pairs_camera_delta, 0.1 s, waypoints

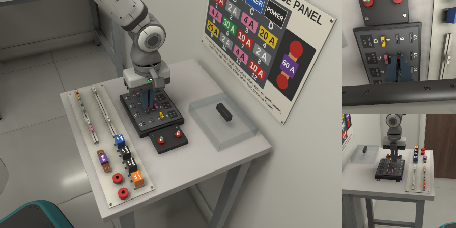R -65 -28 809, -5 68 73, -90 29 -34, 4. Camera 626, 5 -68 -73

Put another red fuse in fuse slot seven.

position x=-1 y=+7 z=+7 rotation rx=-0.1 ry=-0.3 rz=-0.1 grip=-4
